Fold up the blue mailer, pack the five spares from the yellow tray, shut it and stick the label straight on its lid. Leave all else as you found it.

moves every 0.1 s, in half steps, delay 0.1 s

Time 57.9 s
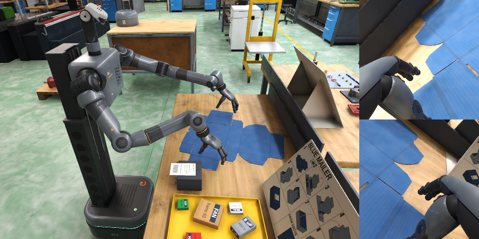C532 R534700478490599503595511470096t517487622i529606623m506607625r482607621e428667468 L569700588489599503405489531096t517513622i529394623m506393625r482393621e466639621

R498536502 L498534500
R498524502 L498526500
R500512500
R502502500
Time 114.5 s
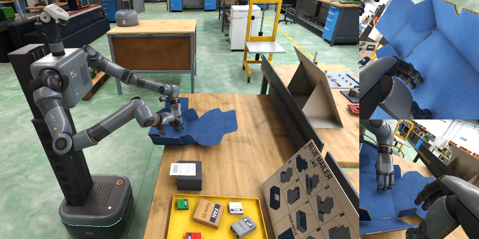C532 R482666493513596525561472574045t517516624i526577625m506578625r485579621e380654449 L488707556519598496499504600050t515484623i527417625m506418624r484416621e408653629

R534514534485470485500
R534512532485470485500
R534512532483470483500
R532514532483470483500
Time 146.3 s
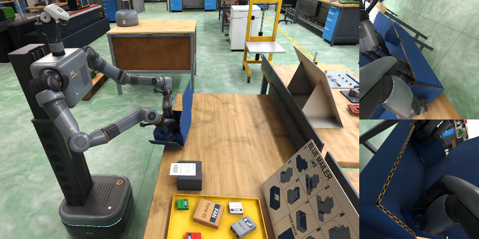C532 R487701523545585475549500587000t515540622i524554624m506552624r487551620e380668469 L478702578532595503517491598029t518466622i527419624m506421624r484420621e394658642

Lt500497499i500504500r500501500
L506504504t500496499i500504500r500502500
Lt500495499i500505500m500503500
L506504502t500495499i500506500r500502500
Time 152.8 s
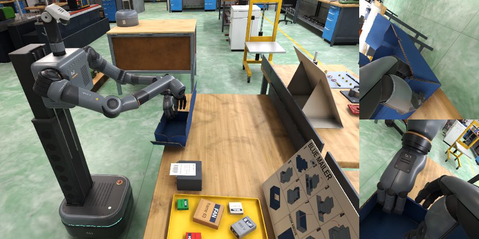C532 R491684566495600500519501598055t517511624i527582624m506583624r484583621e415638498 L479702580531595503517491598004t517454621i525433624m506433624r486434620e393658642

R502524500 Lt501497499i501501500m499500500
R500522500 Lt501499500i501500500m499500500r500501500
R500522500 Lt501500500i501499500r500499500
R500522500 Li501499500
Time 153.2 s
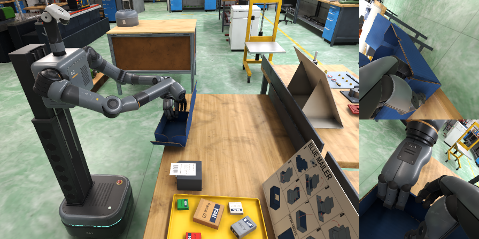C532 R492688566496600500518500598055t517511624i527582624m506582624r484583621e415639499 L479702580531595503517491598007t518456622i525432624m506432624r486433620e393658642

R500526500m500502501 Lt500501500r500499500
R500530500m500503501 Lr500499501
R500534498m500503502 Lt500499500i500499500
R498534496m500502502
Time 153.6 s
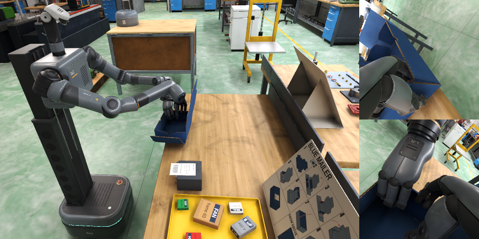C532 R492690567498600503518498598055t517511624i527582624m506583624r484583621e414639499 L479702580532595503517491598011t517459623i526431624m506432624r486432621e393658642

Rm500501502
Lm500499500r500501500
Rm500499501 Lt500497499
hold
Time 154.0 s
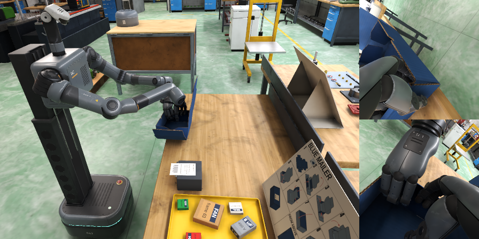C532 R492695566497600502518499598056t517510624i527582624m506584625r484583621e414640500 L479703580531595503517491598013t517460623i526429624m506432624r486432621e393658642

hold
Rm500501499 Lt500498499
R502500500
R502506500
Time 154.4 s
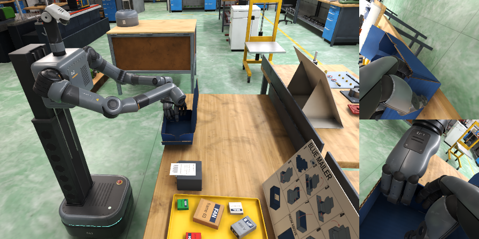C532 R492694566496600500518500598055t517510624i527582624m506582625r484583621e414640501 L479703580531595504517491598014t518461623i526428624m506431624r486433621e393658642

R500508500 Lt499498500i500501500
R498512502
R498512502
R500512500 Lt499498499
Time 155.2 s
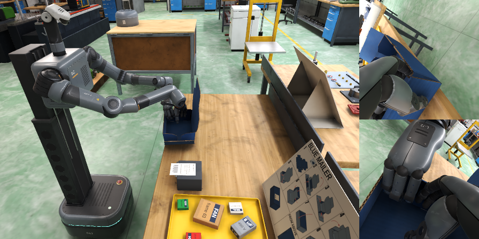C532 R492698566496600501518500598056t517510624i527582624m506584625r484583621e414640502 L479703580531595504517491598016t517462624i526428624m506431624r486433621e393658642

R500484500
R500468500 Lt499494498i500503500m500501500r500501500
R500454500 Lt500493498i500504500
R500452502m500499500
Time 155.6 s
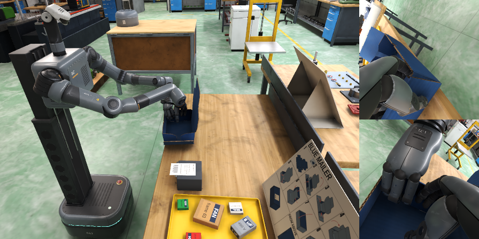C532 R492693566496600500518500598056t517510624i527582624m506584625r484583621e414640500 L479703580531595503517491598014t517461623i526428625m506432624r486433621e393658642

R502460506 Lr500501500
R503472510496500502500
R501494510 Li500503499
R500512506 Lr500501500
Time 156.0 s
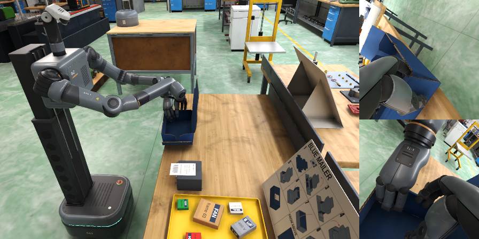C532 R492686568496600499518502598056t517510624i527582624m506583625r484583621e415637501 L479703580531595503517491598012t517459623i526429625m506432624r486434621e393658642

R498522500
R500522498
R500524498 Lr500501500
R500524500 L500498500
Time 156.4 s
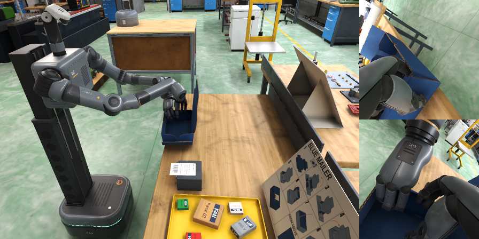C532 R492689568496600499518502598055t517510624i527582624m506582624r484583621e415637502 L479703580531595503517491598011t517459623i526430624m506432624r486435621e393658642

R498532498
R498538498
R498538496
R498534498m500502501
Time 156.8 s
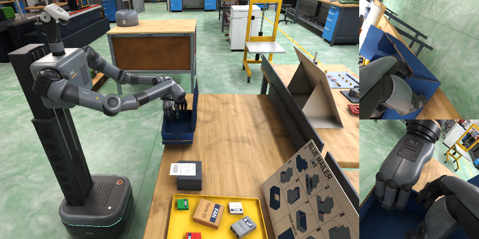C532 R492692568497600501518499598055t517510624i527582624m506581624r484583621e414639502 L479702580531595504517491598011t518459623i526430624m506432624r486436621e393658642

Rm500503501
hold
R498500502 Lt498496499
R500506502m500502500 Lt498497499i500501500
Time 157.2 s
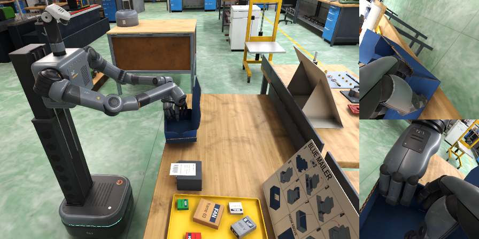C532 R492695568496600499519501598055t517510624i527582624m506583625r484583621e414638503 L479702580531595504516491598012t518460623i526430624m506432624r486436621e393658642

R500510502 Lt498498499
R500512502 Lt498498499m500499500
R498512502 Lt498498499i500501500
R500510502 Li501500500
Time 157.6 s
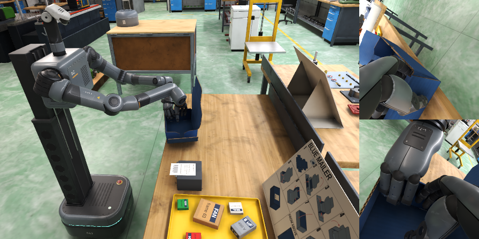C532 R492697568496600499519502598056t517510624i527582624m506583625r484583621e414638504 L479702580531595504516491598013t518461623i526430624m506432624r486436621e394658642

R500510500m500502499
R500508500
Rm500501499 Lt499498499
hold
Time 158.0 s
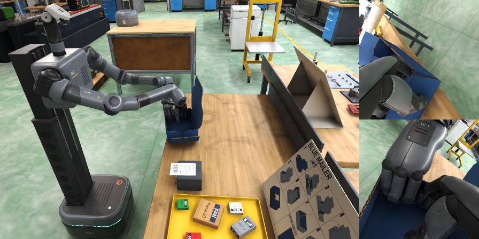C532 R492698568496600500518501598056t517510624i527582624m506585624r484583621e414638505 L479702580531595503516491598015t517462623i526429624m506431624r486436621e394658642

hold
R498486502m500500501 Lt499495499i500501500
R498466502m500499501 Lt499493498i500503500m500501500
R500454500 Lt499492498
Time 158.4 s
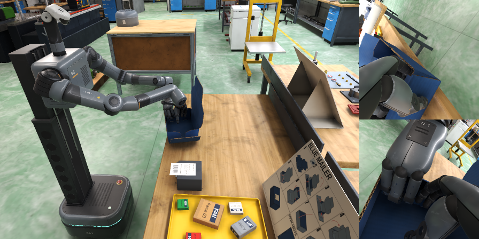C532 R492696568496600499518502598056t517510624i527582624m506584625r484583621e414638504 L479703580531595503516491598015t517462623i526429625m506431624r486436621e393658642

R500452500 Lt499494498
R502458504 Lt500495499i500504499
R503466508
R501488508
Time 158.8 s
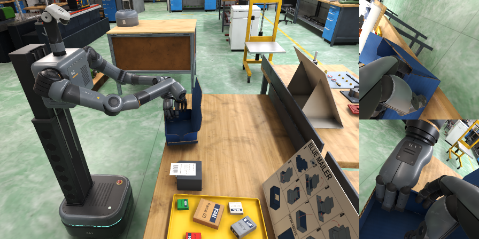C532 R492687569496600499518502598056t517510624i527582624m506583625r484583621e415636502 L479703580531595503517491598011t516459623i526430624m506432624r486436621e393658642

R500512504
R500524500
R500524500
R498522500
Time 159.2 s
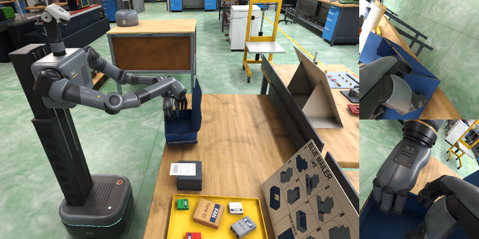C532 R492689570496600499518502598056t517510624i527582624m506583625r484583621e415636504 L479703580531595503517491598010t516458623i526430624m506432624r486436621e393658642

R498524500
R498532498 Lt501497499r500501500
R498540498i500501501 Lm500501500
Ri500502501
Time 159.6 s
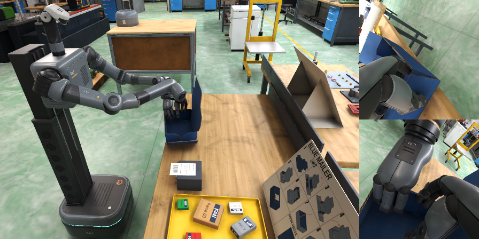C532 R493690570498600502518499598055t517510624i527582624m506582624r484583621e415637504 L479702580531595504516491598010t517459623i526431624m506432624r486436621e394658642

Ri500501500 Lt500496499
R500502504m500502500
hold
Rm500502500
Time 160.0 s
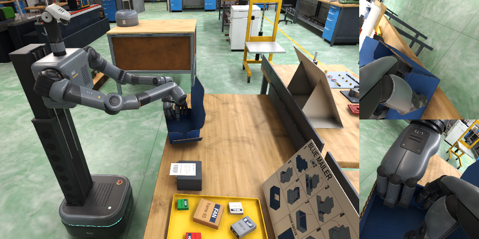C532 R492695569496600499519501598056t517510624i527583625m506582625r484583621e415637505 L479702580531595504516491598010t518459623i526431624m506433624r486436621e393658642

Rm500502500
R500506502 Lt498497499i500501500m500499500
R500510502 Lt498498499
R500512502m500502500 Li501500500r500499500
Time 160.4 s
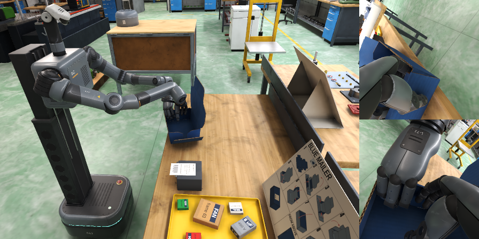C532 R492695570496600499519502598056t517510624i527583625m506583625r484583621e415637506 L479702580531595504516491598011t518460624i526431624m506433624r486436621e393658642

R500512500 Lt498498499
R498512500 Lt498498499
R498512500
hold
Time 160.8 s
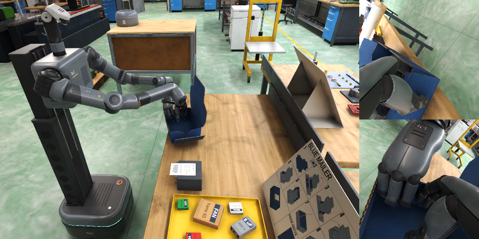C532 R493698570496600499519501598056t517510624i527583625m506584625r484583621e414637507 L479702580531595503516491598013t518461624i526430624m506432624r486436621e394658642

hold
hold
R498486494 Lt499490497i500504500m500502500r500501500
R497468488e504504468 Lt501478491i499511497m500505498r500503499
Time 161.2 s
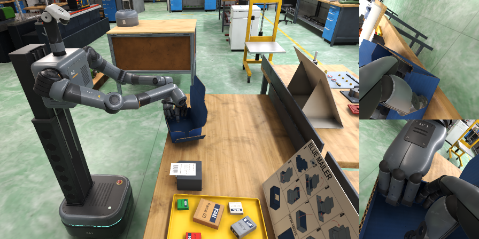C532 R492698569496600499519501598057t517510624i527583625m506584625r484583621e414638506 L479703580530595503516491598013t518461624i526430624m506432624r486436621e394658642

R497448484 Lt503468484i499518495m500508497r500504499
R497436486m500500499 Lt504471484i499519493m500507497
R499442492m500499500 Lt504473485i498521493m500506498r500501500
R500456500 Lt504474486r500499500
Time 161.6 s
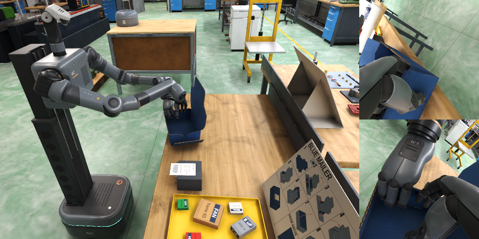C532 R492687567496600499518502598057t517510624i527583625m506584624r484583621e415637499 L479703580531595503516491598004t516454622i526431624m506436623r486439620e393658642

R500476504 Lm500507498
Lt506473486i499518495
R500498500 Lr500501500
Li499518494r500503499
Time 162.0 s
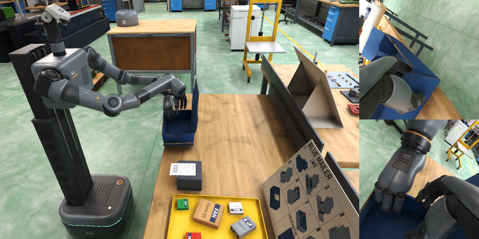C532 R492682567496600499518502598056t517510624i527583625m506583625r484583621e416636499 L479703580531595503517491598004t515454622i525432624m506436623r486438620e393658642

hold
hold
L498500500t507473485i499519494r500501500
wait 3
R500502502500498500500
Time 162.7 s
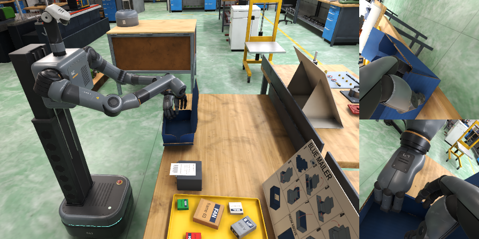C532 R492682567496600499518502598056t517510624i527583625m506583625r484583621e416636499 L479703580531595503517491598004t516455622i525433624m506436623r486439620e393658642

R500504504502492500500
R502506506502484500500
R501506508502482500500
R501506510502482498500
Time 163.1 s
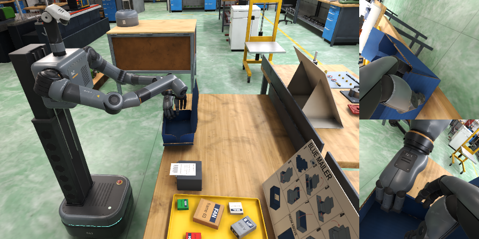C532 R492683568496600499509501600056t517510624i527583625m506583625r484583621e417633503 L479703580531595503517491598004t516455622i525433624m506436623r486439620e393658642

R501506508502484498500
R502506504502488500500
R500508502500492500500
R500512500
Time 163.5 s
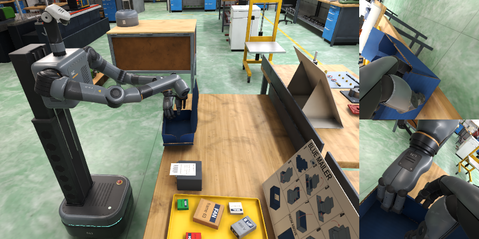C532 R492685569496600500499500600056t517510624i527583625m506583625r484583621e418629509 L479703580531595503517491598004t516455622i525433624m506436623r486439620e393658642

R500512500 Lt508473485m500508497
R500510500
R500510500 Lr500503499
R500512500
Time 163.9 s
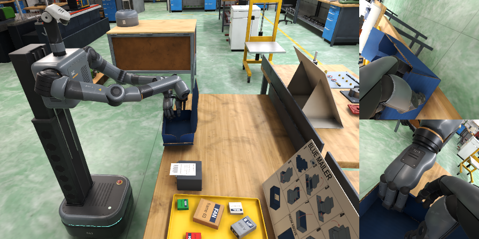C532 R493688569496600500499500600056t517510624i527583625m506583625r484583621e418628510 L479703580531595503517491598004t517455622i525433624m506436623r486439620e393658642

hold
R500500500 Li498519493r500501500
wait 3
Rm500502500
hold
R498500500
R498496500
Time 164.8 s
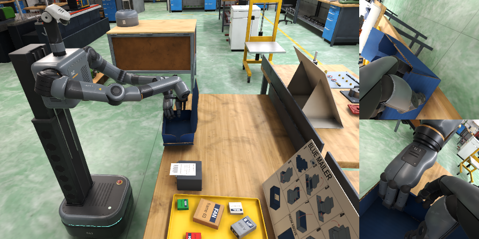C532 R493688569496600500499500600056t517510624i527583625m506583624r484583621e418628511 L479703580531595503517491598003t517455622i525433624m506436623r486439620e393658642

R498490502
R498488502
R500492504m500499500
R499498508
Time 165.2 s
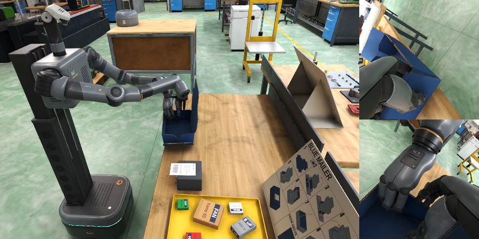C532 R492686570496600500499500600057t517510624i527583625m506584624r484583621e418628510 L479703580531595503517491598003t517455622i525433624m506436623r486439620e393658642

R499502508
R500508504
R500510502
R500510500
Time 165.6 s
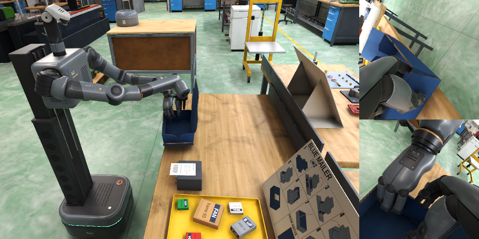C532 R492687571497600500499500600056t517510624i527583625m506582624r484583621e418627512 L479703580531595503517491598003t517455622i525433624m506436623r486439620e393658642

R500500500 L500500500
Rm500502501
R500500498 Lt508473486m500508497
R498500498500500500500
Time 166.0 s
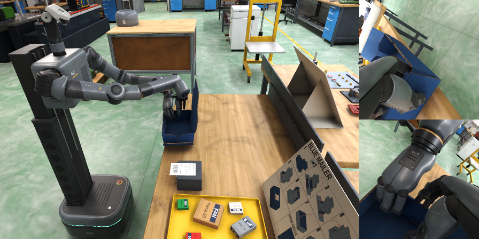C532 R492687571497600500499500600056t517510624i527583625m506582624r484583621e418627512 L479703580531595503517491598003t517455622i525433624m506436623r486439620e393658642

Rm500502501
hold
R500502500 Lt507474486i499518494m500507497
R500506500 Lt506481491i499514496m500505498r499500500
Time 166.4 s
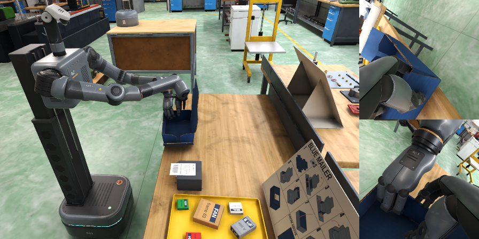C532 R492687571497600500499500600056t517510624i527583625m506583625r484583621e417628511 L479703580531595503517491598003t517455622i525433624m506437623r486440620e393658642

R500512500 Lt505488495i499509497m500503499r500499500
R500520500 Lt504492497i500507498m500501500
R498526498 Lt502495498i500505499
R498532498 Lt500497499i500504499m500501500
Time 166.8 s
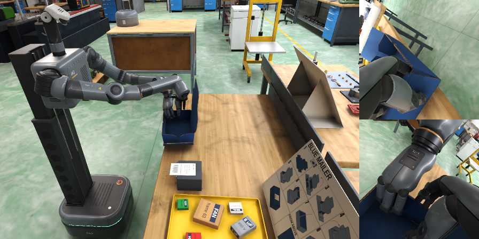C532 R492687572497600501499499600055t517510624i527583625m506581623r484583621e417627513 L479703580532595503517491598005t518456623i525433624m506436623r486439620e393658642

R498538496m500505502e501468540 Lt500498500i500503500m500501500
R498538494i500499500m500506503e500468536 Li500502500m499500500r500499500
R499538490m500508504e497496510 Lt500497499
R499540490m500509505e498514496
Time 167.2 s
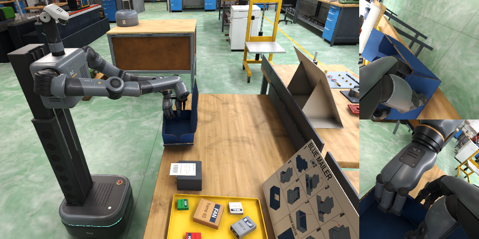C532 R492688572498600503498497600054t517510624i527583624m506578622r484583621e418622517 L478702580532595503517491598007t518457623i525432625m506435624r486438620e393658642

R499540490m500510505
Rm500511506 Lr500499501
Rm500512506 Lt500498499m500499500
Ri500498501m500514506 Lt500497499
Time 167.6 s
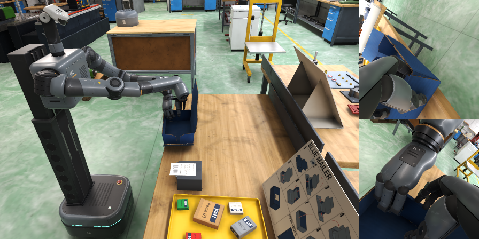C532 R492688572498600504498496600054t517510624i527583624m506578622r484583621e418622516 L478702580532595504517491598007t517457623i525432625m506435624r486437621e393658642

R499530492m500515506e498514498 Lt501488496i499508498m500503499r500502499
R501518492m500516506e499518480 Lt503476490i499514496m500506498r500504499
R500506494m500516505e504514468 Lt504468483i498520493m500509497r500505498
R500496494m500516504
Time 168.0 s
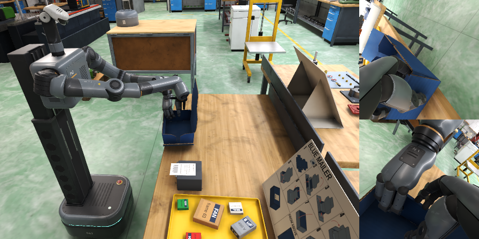C532 R492688571498600503498497600055t517510624i527583625m506582625r484583621e419625510 L478702580532595504517491598004t518455623i525433624m506436623r486439620e393658642

R501486488m500514502 Lr500503499
R498476476i500501499m500511500 Li498520493r500502500
R493472453m500503499
R490472433m500490497 Lm500508497
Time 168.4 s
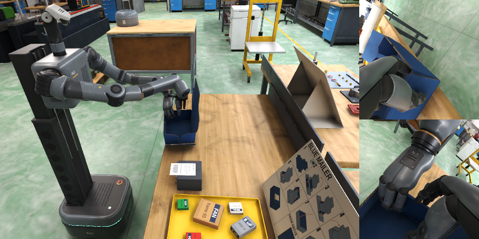C532 R492684567497600500499500600062t517510624i527582625m506596628r484583621e420627499 L479702580531595503517491598003t517455623i525433624m506436623r486440620e393658642

R479474422502504502500m500488497
R467474420504508506500
R460474415507512511500m500496499 L500502502500502500500
R460476413509516513500 L500502506500506500500
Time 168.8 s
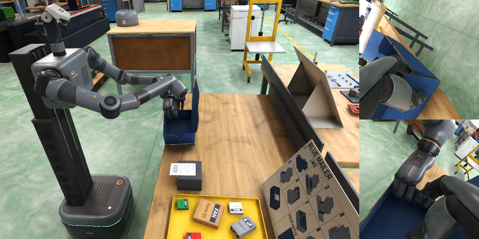C532 R487678551495600502503498600057t517510624i527583624m506584625r484583621e415633477 L479702580531595503517491598003t517455623i525433624m506436623r486440620e393658642

R464478409511522513500 L499502508502510500500
R468478406511526515500 L497502510502510500500
R468480404513526519500 L497502510500510500500
R468482406513526519500 L499502510500508500500
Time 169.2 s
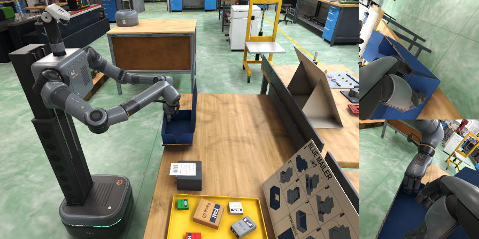C532 R479673531486598512520491598056t517510624i527583624m506583625r484583621e404637458 L479702581531595501523491597003t517455623i525433624m506436623r486440620e394657643

R470488410513528517500 L499502510500508500500
R474494414513528517500 L499502510500508500500
R475502418515528519500 L499502508500506500500
R477508420515528519500
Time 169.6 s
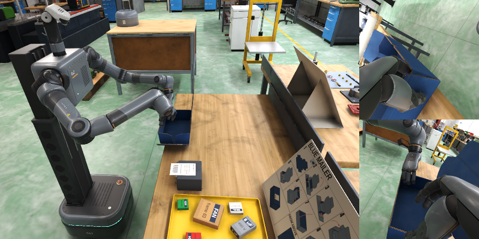C532 R472670512478594525541486590056t517510624i527583624m506583625r484583621e392639445 L478702583531595499528492596003t517455623i525433624m506436623r486440620e394656644

R477510424513528517500e445498458 L500502500502502500500
R477510424513526517500 L500502500
R475510422513526517500
R475510422513528517500
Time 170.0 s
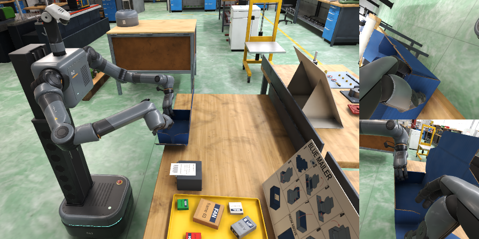C532 R467672496473588540560483578056t517510624i527583624m506583625r484583621e380639437 L478702583531595499529491595003t517455623i525433624m506436623r486440620e394656644

R477510426513528517500 Lt504471484r500501499
R477510430513526517500
R482508441509520513500
R487506455507516511500 Lr500503499
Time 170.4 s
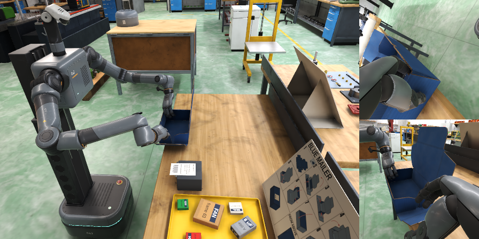C532 R462674481472580553577485563056t517510624i527583624m506583625r484583621e369638432 L478702583531595499529491595003t517455623i525433624m506436623r486440620e394656644

R492504475
hold
R500500500500500500500
hold
